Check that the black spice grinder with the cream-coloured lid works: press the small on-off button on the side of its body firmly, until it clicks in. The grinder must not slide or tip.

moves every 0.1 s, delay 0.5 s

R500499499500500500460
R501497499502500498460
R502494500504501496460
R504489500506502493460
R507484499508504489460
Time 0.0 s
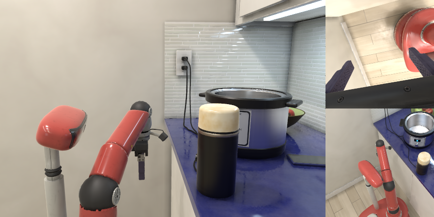C512 R480609473500600500508500400110e459587397

R510479496510505487460
R512477492510505486460
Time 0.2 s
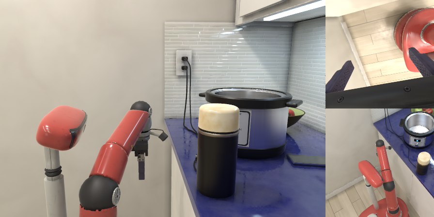C512 R480608473500600500508500400103e459587397

R514476488508506485462
R515475483506508485500
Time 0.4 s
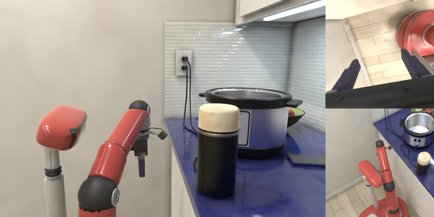C512 R481607474504600504507503400074e459587396

R516475478505509485500
R517476473503509485500
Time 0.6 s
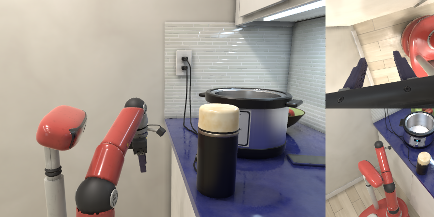C512 R483603473513599510504509400045e458586393

R518477468501509485500
R519477464499510485500
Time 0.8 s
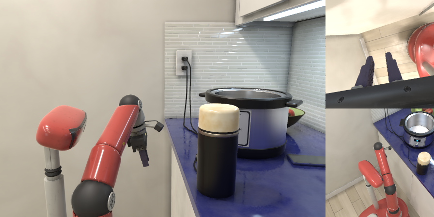C512 R486598471524596516501516401016e458586389

R519478459497510485500
R518479457496510485500
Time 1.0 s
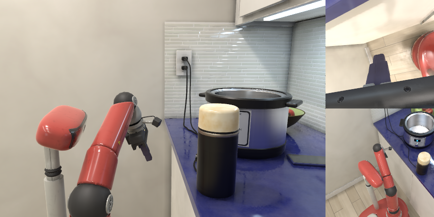C512 R489593467536592518497520402000e457585385

R517480455495510486500
R517480455493510487500e500502483
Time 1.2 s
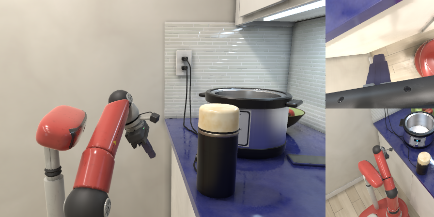C512 R493588461547587516493522403000e456585381

R516480455491509487500
R515480456490509487500
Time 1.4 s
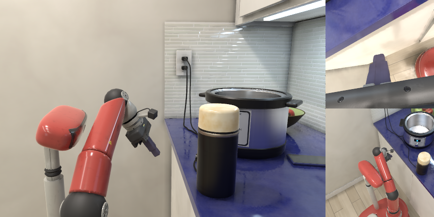C512 R497583453558581512488522403000e456585376

R514479456490509487500e499503484
R513479458489507487500e501503484
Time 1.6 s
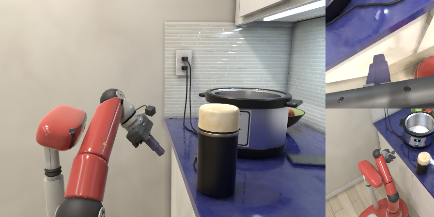C512 R500578444567574505483521404000e455585372

R512480462489506489500e499503485
R510481467490506490500
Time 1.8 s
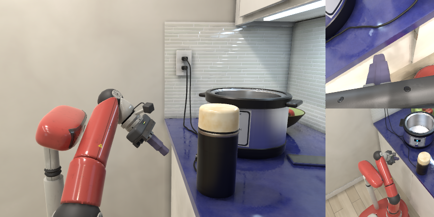C512 R504574434574568496478517404000e455586367

R507484475492504492500
R504489483494503494500
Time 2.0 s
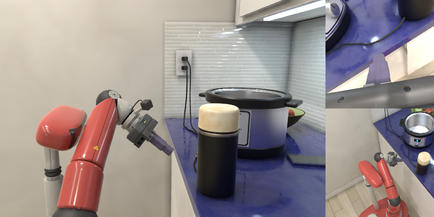C512 R507570424579559486473513404000e454586364

R503494490
R501498496499500499500
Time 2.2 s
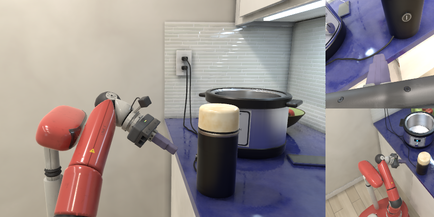C512 R510565416583550477470507405000e454587360

R501499498
hold
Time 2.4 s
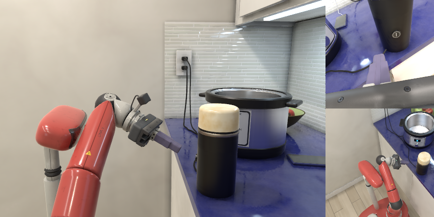C512 R512561409586543471466503406000e454588357

hold
R500500499
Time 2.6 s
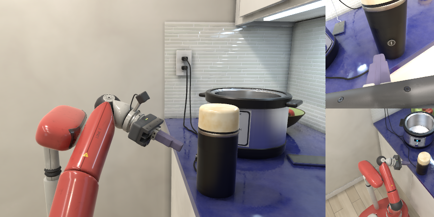C512 R512559406586538468465500406000e453588356

hold
R500500498
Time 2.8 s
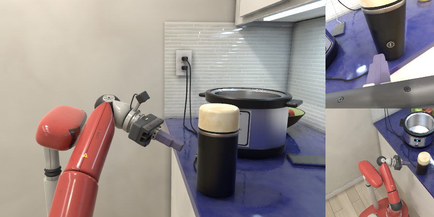C512 R512559406587538468465500406000e453588355

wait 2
R501500498
R503502492500501500500
R505504486e491503490
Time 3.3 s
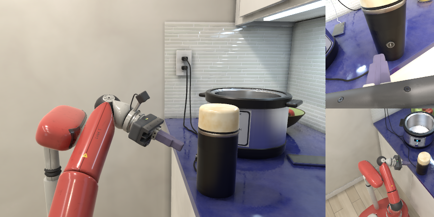C512 R512559406587538468465500406000e453588355

R507506482500501499500e485504488
R508507482500501499500e484505489
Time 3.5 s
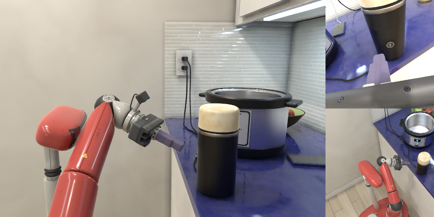C512 R512559405587538468465500406000e453588355

R509506486500501500500e486504493
R510505490500501500500e488502498
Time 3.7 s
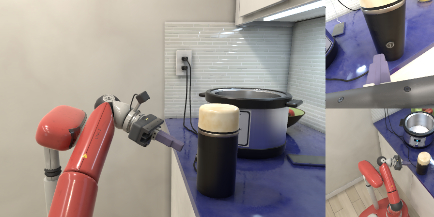C512 R513559405587538468465500406000e453588355

R508503493500501500500e493501499
R506502495500501500500
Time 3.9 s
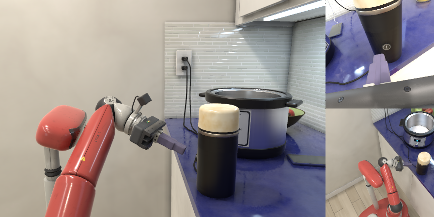C512 R514560402586538467464500407000e451589353

R505502497500501500500
R504502498
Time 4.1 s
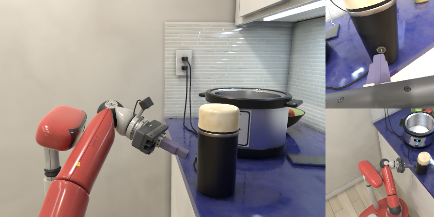C512 R516562398586537466463500407000e447590350

R503501499
hold
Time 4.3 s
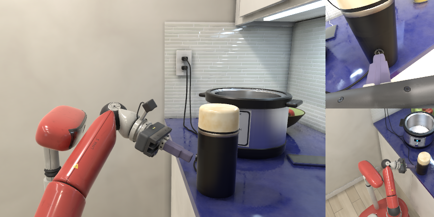C512 R518563396586537465462500407000e445591349

R502500498
R503500498
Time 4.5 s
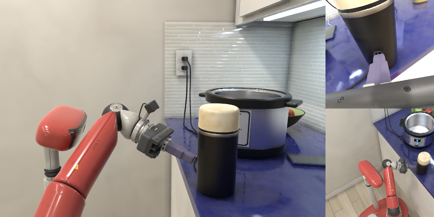C512 R519563396586537464461500408000e444591349

hold
hold
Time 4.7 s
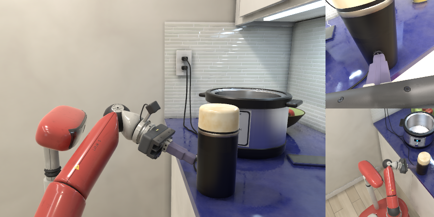C512 R519564395586537464461500408000e444591349

hold
hold
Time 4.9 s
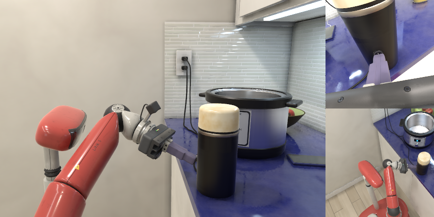C512 R520564395586537464461500408000e444591349

hold
hold
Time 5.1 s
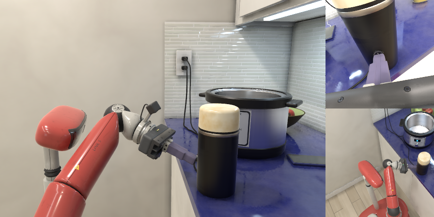C512 R520564395586537464461500408000e444591349

hold
R499500500
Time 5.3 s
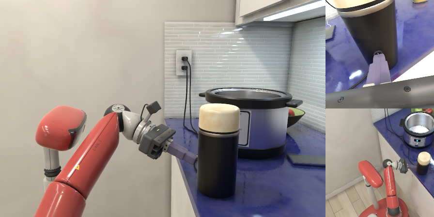C512 R520564395586537464461500408000e444591349

R495499503500500500540
R490497509500500500540
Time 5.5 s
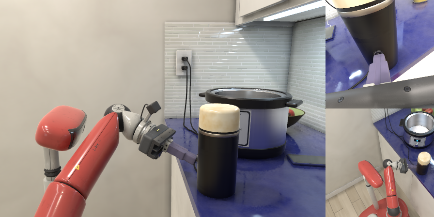C512 R520564395586537464461500408000e444591349

R488496515500500500540
R489495522500500500540e512494515
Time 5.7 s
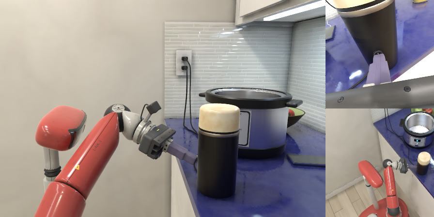C512 R520564395586537464461500408000e444591349

R491495528500500500540e520492520
R494495531500500500540e516492525
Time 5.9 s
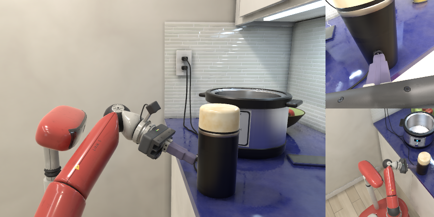C512 R519564396586537464461500408000e444591349

R497496529500500500540
R499497523500500500536
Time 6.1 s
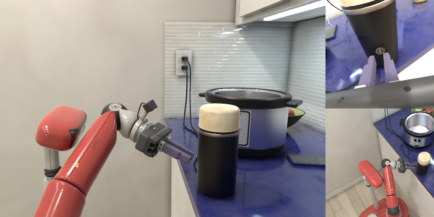C512 R517563398586537464461500408023e444590350

R500497516
R500498508
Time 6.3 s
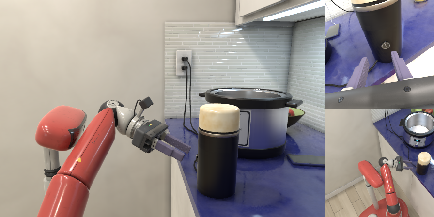C512 R514562404586537464461500408052e446589354

hold
hold
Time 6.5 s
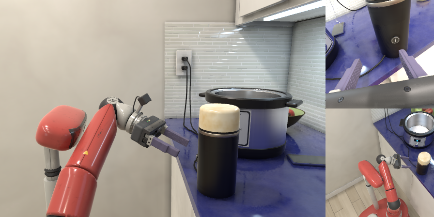C512 R513561411586537464461500408081e450587359

hold
hold
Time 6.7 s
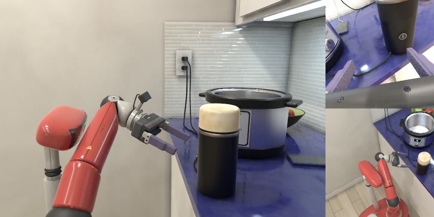C512 R513560416586537464461500408109e451586364

hold
hold
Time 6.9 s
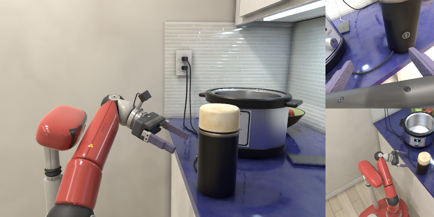C512 R513560417586537464461500408110e451586366

hold
hold
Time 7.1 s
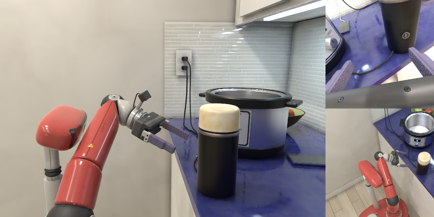C512 R513560417586537464461500408110e451586366

hold
hold
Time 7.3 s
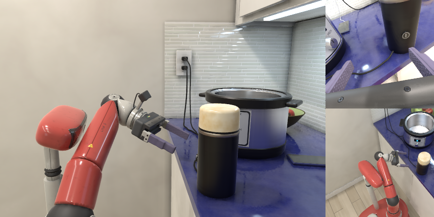C512 R513560417586537464461500408110e451586366

hold
hold
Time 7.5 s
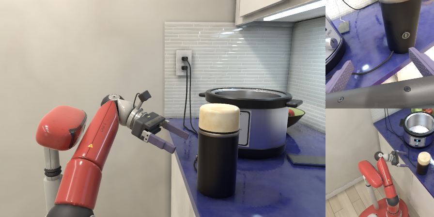C512 R513560417586537464461500408110e451586366

hold
hold
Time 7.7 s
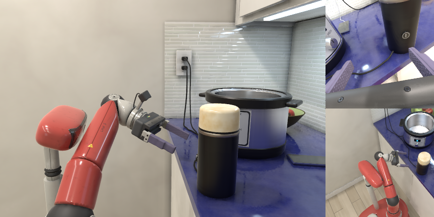C512 R513560417586537464461500408110e451586366

hold
hold
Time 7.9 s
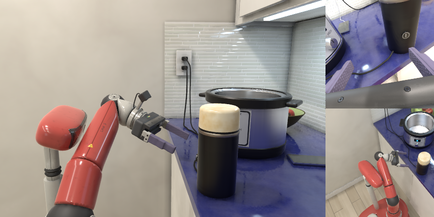C512 R513560417586537464461500408110e451586366

hold
hold
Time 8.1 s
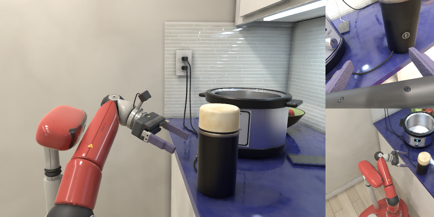C512 R513560417586537464461500408110e451586366

hold
hold
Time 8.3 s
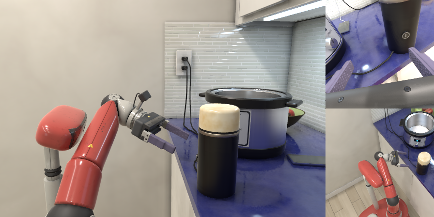C512 R513560417586537464461500408110e451586366

hold
hold
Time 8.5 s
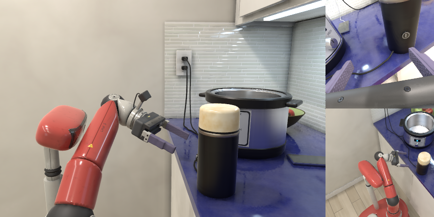C512 R513560417586537464461500408110e451586366

hold
hold
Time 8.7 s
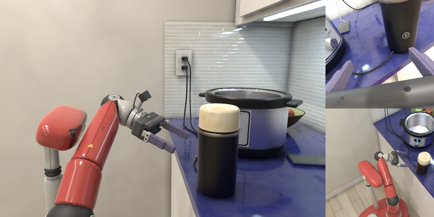C512 R513560417586537464461500408110e451586366

hold
hold
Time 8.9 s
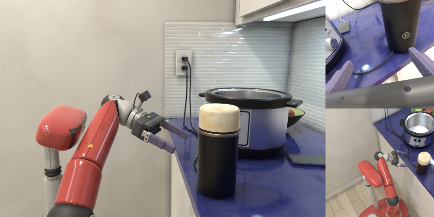C512 R513560417586537464461500408110e451586366

hold
hold
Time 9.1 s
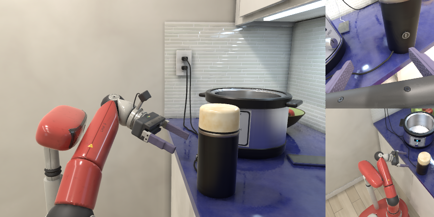C512 R513560417586537464461500408110e451586366

done
